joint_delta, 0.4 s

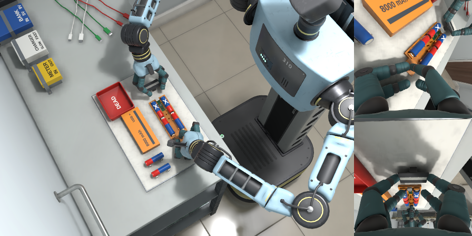R joints 84 75 -98 114 104 -63 -147, 413 -234 36, 0 42 -91, -100 2 1, 52, tips 19 -33 131, 19 35 131, -19 25 130, -19 -25 130. L joints 73 39 -93 106 -86 43 -70, 423 -30 27, 0 -66 -75, -63 -58 52, 0, tips 1 0 132, 19 -13 106, -19 -12 106, -19 12 105. Torso joints 647. Base. Camera 683 388 1340, -20 -34 -92, -85 52 -1

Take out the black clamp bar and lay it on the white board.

R500498500497502499499548t500472501i500524501m500535502r500463502 L496493494492493499501500t501493497i500500500m500500500r500500500
